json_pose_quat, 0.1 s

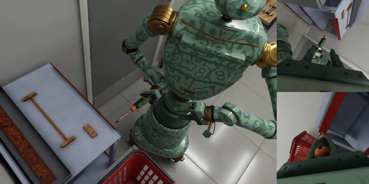R 290 -223 911, 89 -45 1, -27 -56 -79, 32. L 334 -35 1036, -4 -80 -60, 7 -60 79, 50. Base. Camera 870 -167 1838, -58 -7 -81, -31 94 14
{"right": {"position": [0.290, -0.223, 0.911], "rotation": [0.154, -0.544, 0.445, -0.695], "gripper": 0.032}, "left": {"position": [0.334, -0.035, 1.036], "rotation": [0.445, 0.895, 0.022, -0.034], "gripper": 0.050}, "base": [0.000, 0.000, 0.000]}

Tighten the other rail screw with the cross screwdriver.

{"right": {"position": [0.287, -0.223, 0.911], "rotation": [-0.023, -0.638, 0.289, -0.713], "gripper": 0.022}}
